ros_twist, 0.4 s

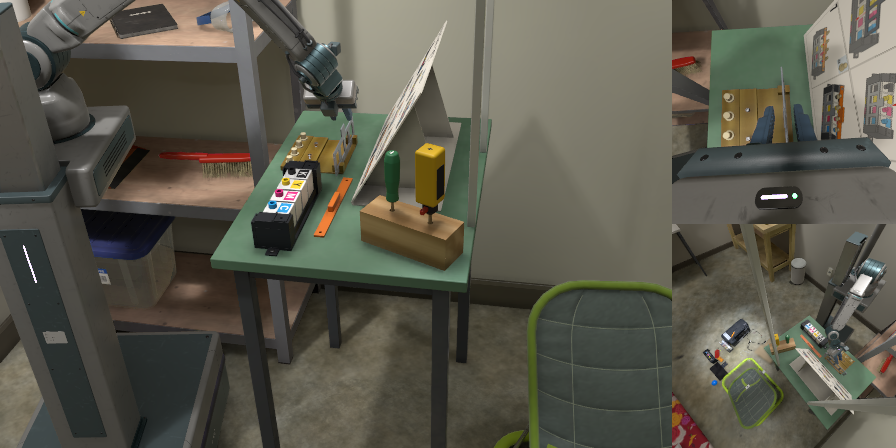R 217 -599 113, 60 -16 -78, -19 -98 5, 26. Base. Camera -1382 -698 856, 84 7 -54, 4 -100 -6

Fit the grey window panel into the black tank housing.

twist: {linear: {x: 0.003, y: 0.000, z: -0.005}, angular: {x: 0.00, y: 0.00, z: 0.00}}
gripper: {position: 0.026}
cmd_vel: {linear: {x: 0.000, y: 0.000}, angular: {z: 0.000}}
